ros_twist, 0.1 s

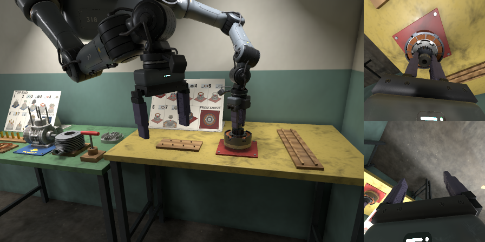R 603 -45 275, 2 3 -100, 15 -99 -3, 94. L 321 427 113, 0 0 -100, -13 99 0, 31. Base. Camera 1041 -244 431, -84 46 -29, 49 87 -4

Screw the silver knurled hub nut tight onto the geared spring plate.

right_twist: {linear: {x: 0.000, y: 0.000, z: 0.000}, angular: {x: 0.00, y: 0.00, z: 0.00}}
right_gripper: {position: 0.094}
left_twist: {linear: {x: 0.000, y: 0.000, z: 0.000}, angular: {x: 0.00, y: 0.00, z: -2.08}}
left_gripper: {position: 0.020}
cmd_vel: {linear: {x: 0.000, y: 0.000}, angular: {z: 0.00}}
